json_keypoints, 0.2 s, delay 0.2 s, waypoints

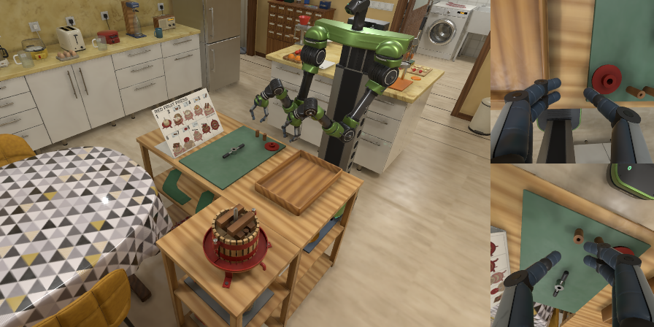R 460 -333 894, 17 -5 -98, -43 89 -12, 33, tips 0 -26 145, 12 25 146, -12 24 146. L 513 -63 896, 14 -9 -99, -7 -99 8, 34, tips 0 26 145, 12 -25 147, -12 -25 147. Base. Camera 1835 722 1844, -61 -51 -60, -65 76 2
{"right": {"points": [439.7, -327.1, 1012.5, 471.6, -356.7, 897.6, 448.5, -309.1, 891.3], "thumb": [0.0, -25.7, 145.4], "index": [11.5, 25.2, 146.3], "middle": [-11.5, 24.2, 146.0]}, "left": {"points": [495.8, -51.6, 1014.8, 511.1, -89.3, 898.7, 514.6, -35.8, 894.3], "thumb": [0.0, 25.8, 145.5], "index": [11.5, -25.0, 147.0], "middle": [-11.5, -25.1, 147.0]}, "base": [0.0, 0.0, 0.000]}

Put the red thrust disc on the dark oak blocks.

{"right": {"points": [439.2, -326.7, 1012.7, 471.4, -355.9, 897.8, 448.6, -308.9, 891.6], "thumb": [0.0, -25.6, 145.3], "index": [11.5, 25.3, 146.3], "middle": [-11.5, 24.2, 145.9]}, "left": {"points": [500.0, -117.0, 995.5, 505.4, -165.4, 877.7, 511.6, -79.8, 874.1], "thumb": [0.0, 42.0, 145.5], "index": [11.5, -41.0, 147.0], "middle": [-11.5, -41.1, 147.0]}, "base": [0.1, -0.8, 0.000]}
